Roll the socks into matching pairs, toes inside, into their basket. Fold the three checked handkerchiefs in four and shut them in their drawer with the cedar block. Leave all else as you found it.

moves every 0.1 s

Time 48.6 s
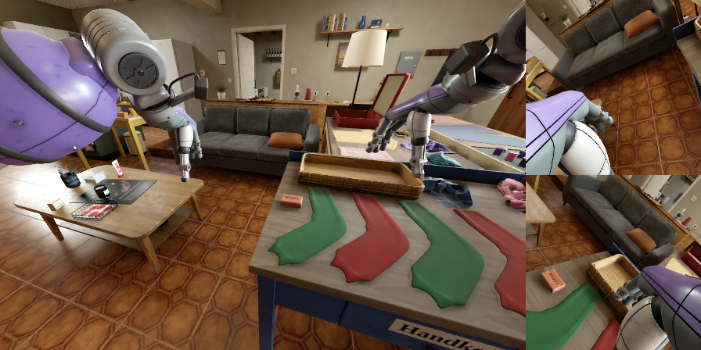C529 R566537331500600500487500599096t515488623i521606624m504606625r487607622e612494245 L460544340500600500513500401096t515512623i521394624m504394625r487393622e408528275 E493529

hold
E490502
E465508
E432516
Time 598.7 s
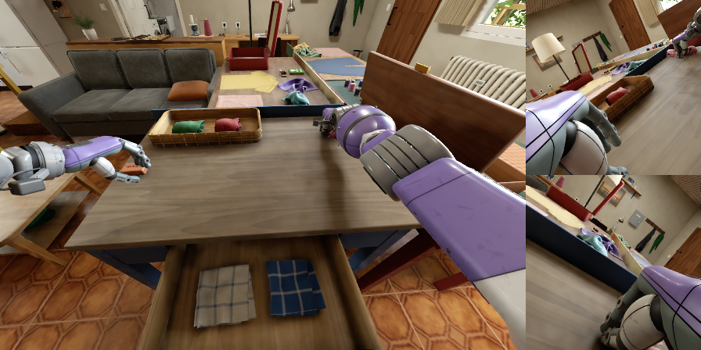C545 R564599415505593538512462592000t516540624i522549625m504549627r487547622e556548302 L424576328525593527468534411026t515474624i521433626m504432625r487432622e375532226 E495545

R500493500m501492496e519511495
R497490497e529516492
R497488496501500500500e525513492
R497489496501500500500e517509494
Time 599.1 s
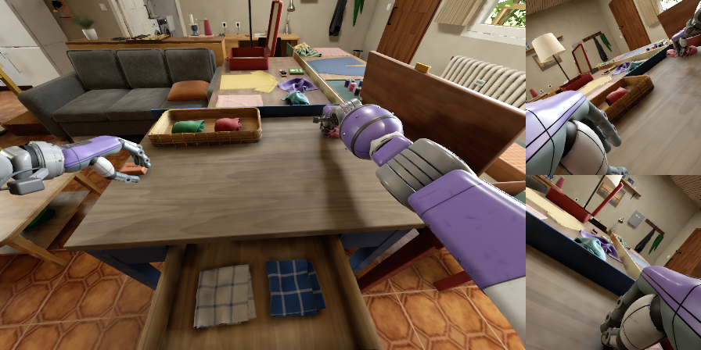C545 R564595414505592538512462592000t516540624i522549625m504549627r487547622e565553299 L424576328525593527468534411026t515474624i521433626m504432625r487432622e375532225 E495545

R497487497e512504495
R497487496501500500500
R498487497
R497488497501499500500
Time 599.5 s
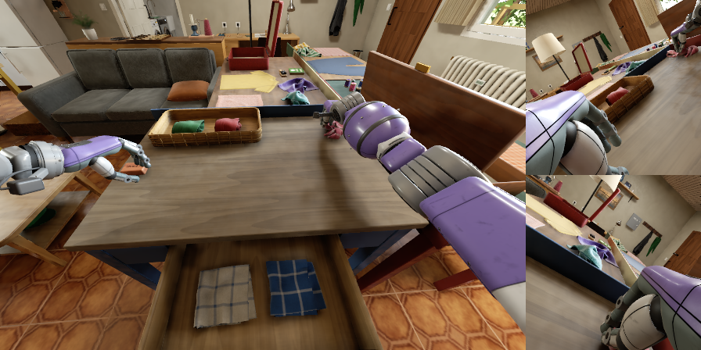C545 R563590413505592539512460591000t516540624i522549625m504549627r487547622e570554297 L424576328525593527468534411026t515474624i521433626m504432625r487432622e375532225 E495545

R497488497
R498490496501500500500
R499494498
hold
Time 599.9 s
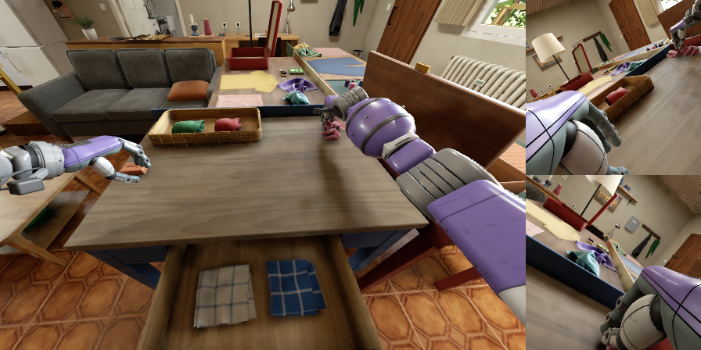C545 R562585411505591540512459591000t516540624i522549625m504549627r487547622e573555296 L424576328525593527468534411026t515474624i521433626m504432625r487432622e375532226 E495545

hold
hold
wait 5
R492491494
R484481488500501500500
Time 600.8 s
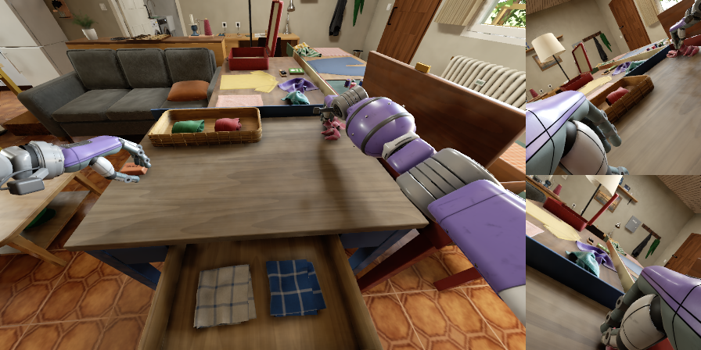C545 R560584410505591540512459591000t515540624i522549625m504549627r487547622e574555296 L424576328525593527468534411026t515474624i521433626m504432625r487432622e375532225 E495545

R482477485
R482479486500501500500t502519493i498489496
R482479486501501500500
R481479486
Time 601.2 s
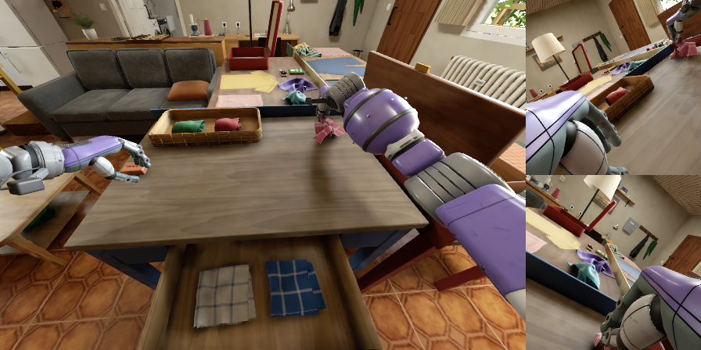C545 R552574404506591541513458590000t515540625i522549625m504549627r487547622e577556294 L424576328525593527468534411026t515474624i521433626m504432625r487432622e375532225 E495545

R481478486500501500500
R481478486500501500500
R481478486e500493502
R482479486500501500500
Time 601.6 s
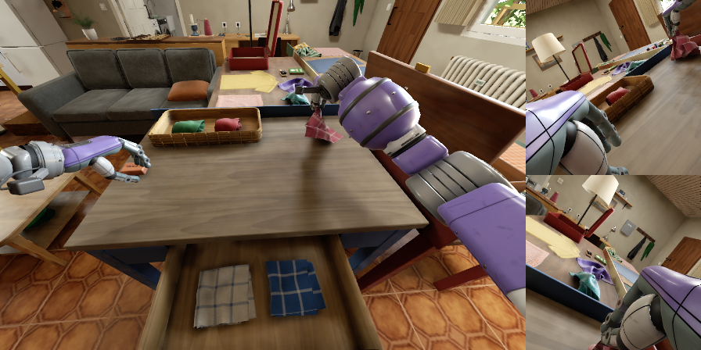C545 R544565398506591542514458589000t515540625i522549625m504549627r487547622e577554295 L424576328525593527468534411026t515474624i521433626m504432625r487432622e375532225 E495545

R482480485
R482482484
R482484483
R482484483
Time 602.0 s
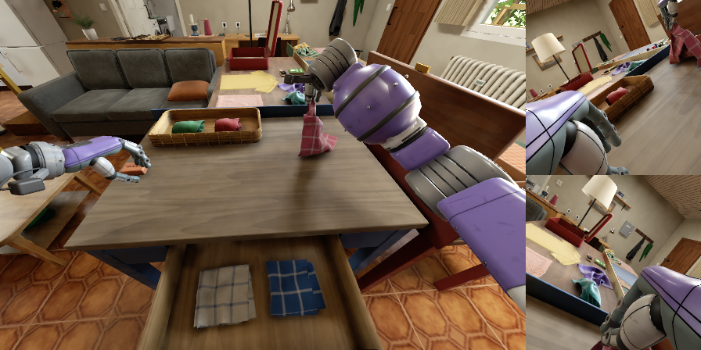C545 R538558392506590542515457589000t515540625i522549625m504549627r487547622e576553296 L424576328525593527468534411026t515474624i521433626m504432625r487432622e375532226 E495545

R481484483
R482483483500501500500
R482483483
R482484484
